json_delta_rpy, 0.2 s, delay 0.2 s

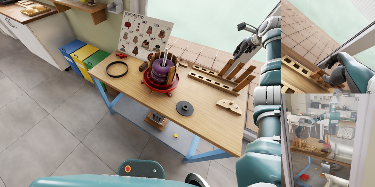R 706 -527 185, -1 1 -100, 88 -48 -1, 25, tips 15 27 125, 24 67 125, 7 67 125, -10 40 66, -21 39 60. Base. Camera 127 -1 574, 58 4 -82, 6 -100 0

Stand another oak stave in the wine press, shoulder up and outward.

{"arm": {"grip": 0.27}}
